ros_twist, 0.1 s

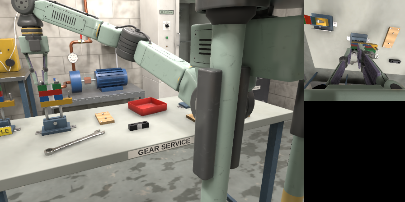R 735 357 200, 0 0 -100, 1 -100 0, 16. Base. Camera -121 381 336, 84 -46 -29, -49 -87 -2

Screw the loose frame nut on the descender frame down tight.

twist: {linear: {x: -0.009, y: 0.000, z: -0.001}, angular: {x: 0.00, y: 0.00, z: -2.16}}
gripper: {position: 0.000}
cmd_vel: {linear: {x: 0.000, y: 0.000}, angular: {z: 0.00}}
